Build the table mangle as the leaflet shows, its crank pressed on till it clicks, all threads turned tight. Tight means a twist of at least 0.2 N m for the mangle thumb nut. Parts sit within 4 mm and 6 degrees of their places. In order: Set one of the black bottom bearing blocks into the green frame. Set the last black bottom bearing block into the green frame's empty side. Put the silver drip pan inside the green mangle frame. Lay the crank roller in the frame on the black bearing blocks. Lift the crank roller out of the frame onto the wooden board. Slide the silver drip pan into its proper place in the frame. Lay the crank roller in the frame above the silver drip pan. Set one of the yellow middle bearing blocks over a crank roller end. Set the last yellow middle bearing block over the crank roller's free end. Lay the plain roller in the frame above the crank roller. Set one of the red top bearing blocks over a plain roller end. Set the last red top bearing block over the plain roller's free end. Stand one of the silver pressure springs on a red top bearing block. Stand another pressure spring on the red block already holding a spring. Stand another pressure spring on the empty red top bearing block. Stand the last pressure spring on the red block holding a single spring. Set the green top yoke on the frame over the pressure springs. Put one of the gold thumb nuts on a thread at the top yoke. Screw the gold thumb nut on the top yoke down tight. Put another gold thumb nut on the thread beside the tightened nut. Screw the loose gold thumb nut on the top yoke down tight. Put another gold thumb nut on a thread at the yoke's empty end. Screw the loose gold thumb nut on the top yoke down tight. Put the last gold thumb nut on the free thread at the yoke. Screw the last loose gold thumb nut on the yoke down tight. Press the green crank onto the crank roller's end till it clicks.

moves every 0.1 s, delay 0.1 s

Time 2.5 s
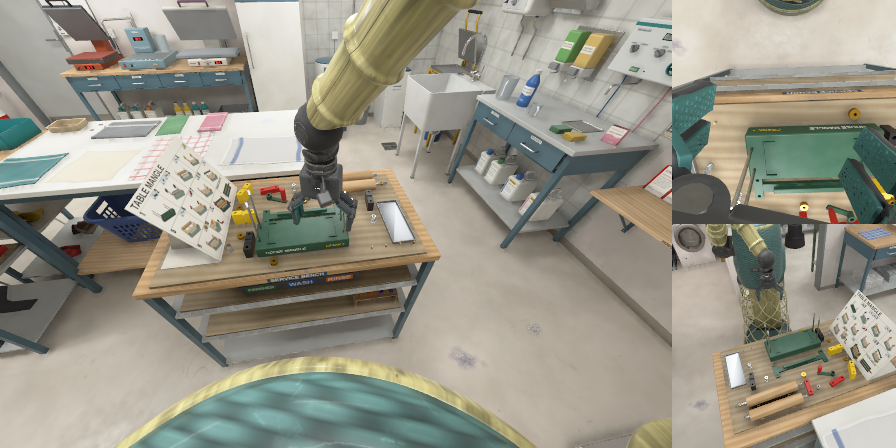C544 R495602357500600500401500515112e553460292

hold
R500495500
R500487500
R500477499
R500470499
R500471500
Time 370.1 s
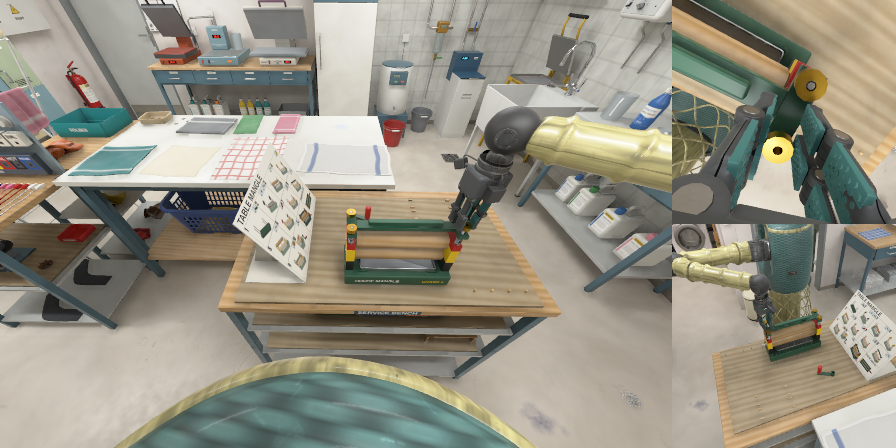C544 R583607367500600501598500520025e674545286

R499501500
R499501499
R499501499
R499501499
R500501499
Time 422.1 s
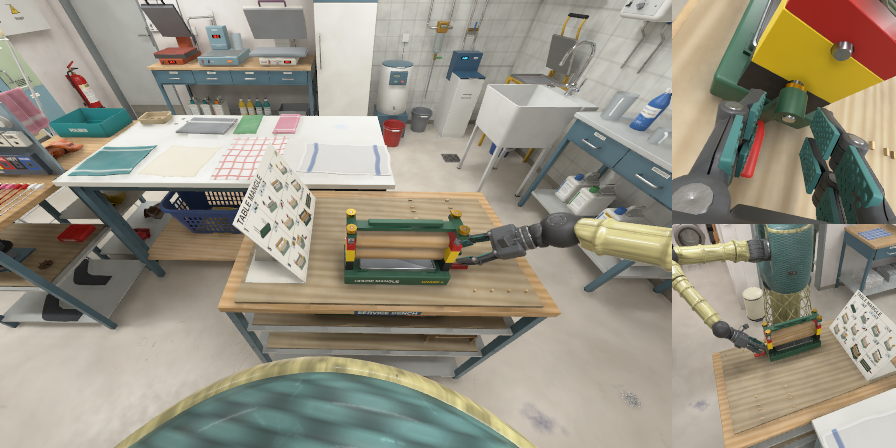C544 R599645370430568521499469595044e683546262

hold
hold
R498499500
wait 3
R499500499500500500463
hold
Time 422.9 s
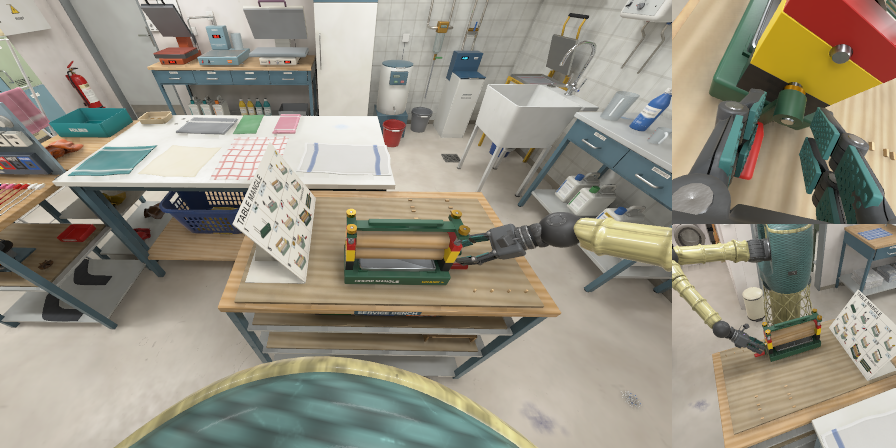C544 R598645370430568521499469595044e683546262

hold
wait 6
R498500500
R497500500
R497500501
R497499501
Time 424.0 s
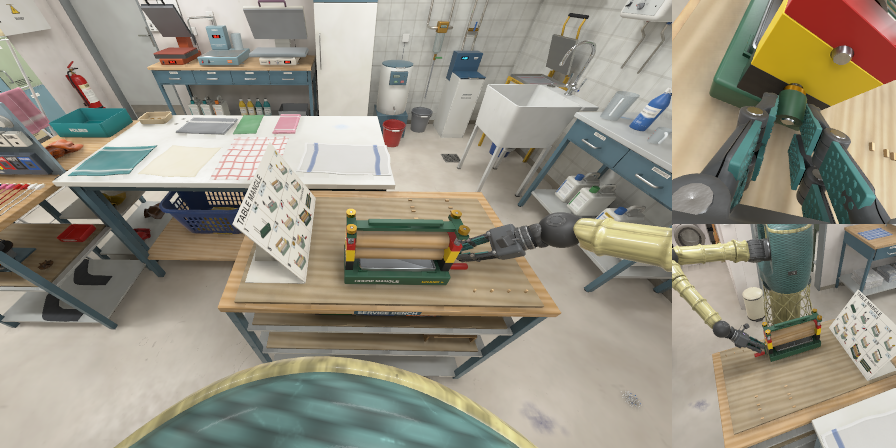C544 R598645370430568521499469595021e683546262

hold
hold
hold
R499499500500500500522
hold
hold
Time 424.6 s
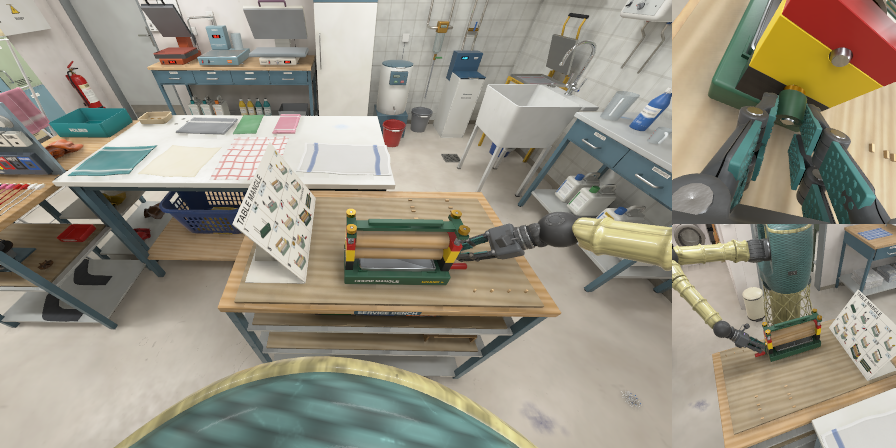C544 R597645370430568521499469595023e683545263

R499500500
hold
hold
hold
R507492497
R515483494
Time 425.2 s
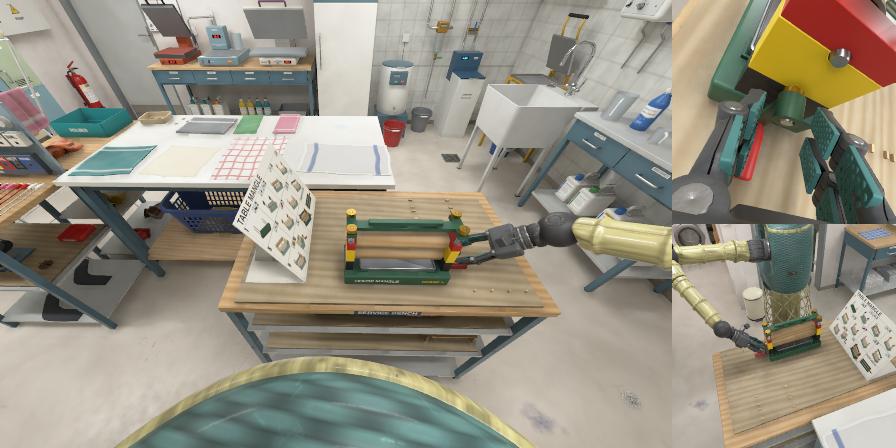C544 R597645370430568521499469595044e683545263

R521473492
R522466492
R519458494e504497470
R513452496e502496475
R506449498e500492481
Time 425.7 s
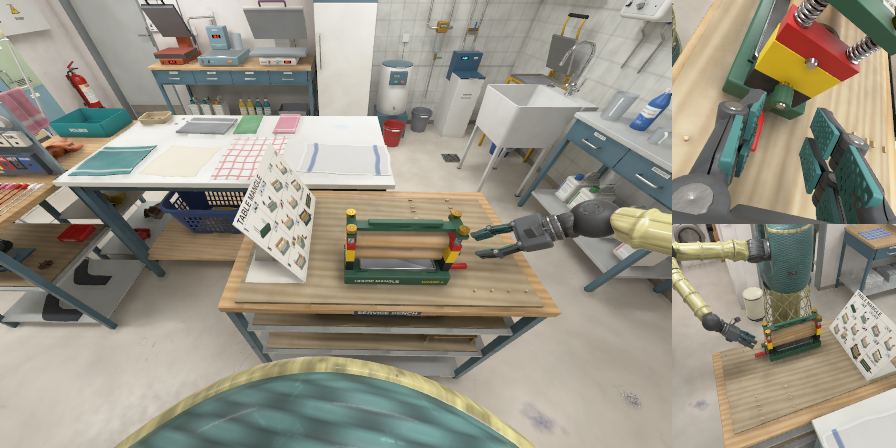C544 R608629367430568522499469595044e685544249

R501447500e498488487
R499448501e497486491
R499451500e497487492
R499462500e498491494
R499474500
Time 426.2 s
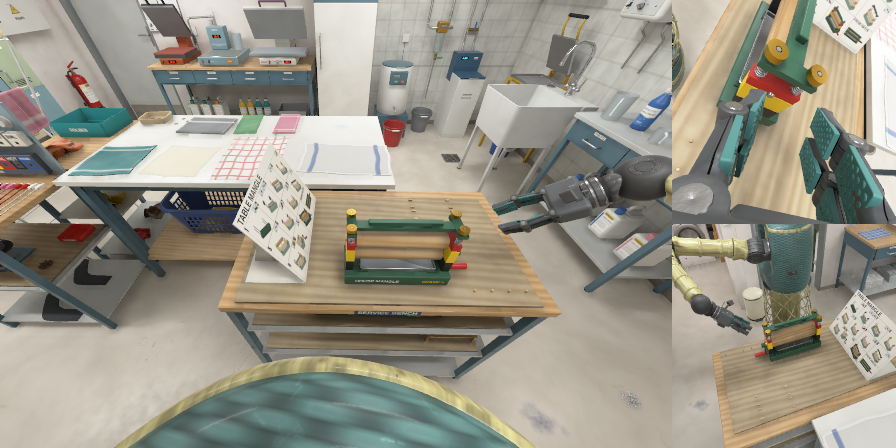C544 R610602366430568522499469595044e685538241

R499487501
hold
hold
hold
hold
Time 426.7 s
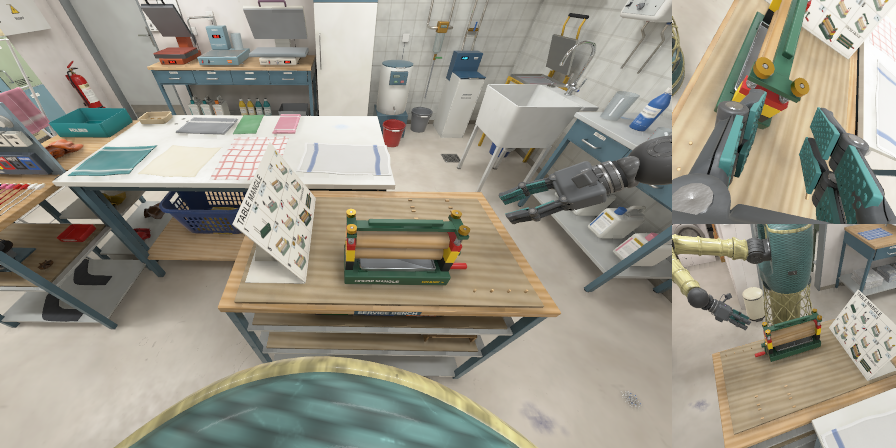C544 R610595366430568521499469595044e685536240

hold
hold
hold
hold
hold
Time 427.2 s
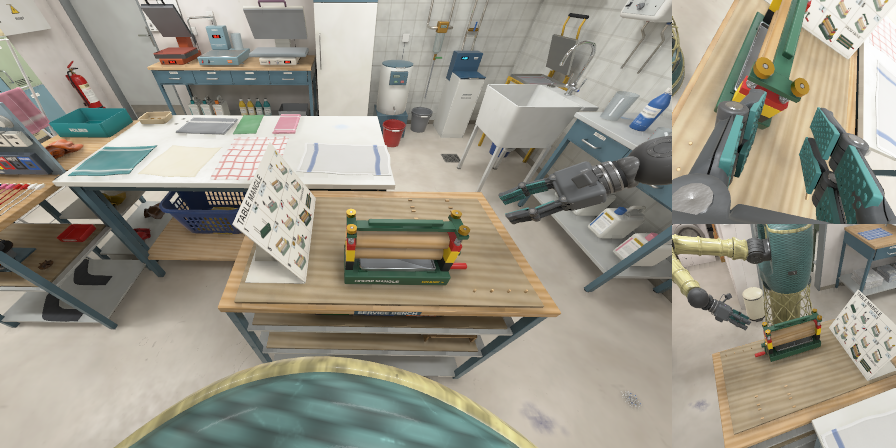C544 R610595366430568521499469595044e685537240

done
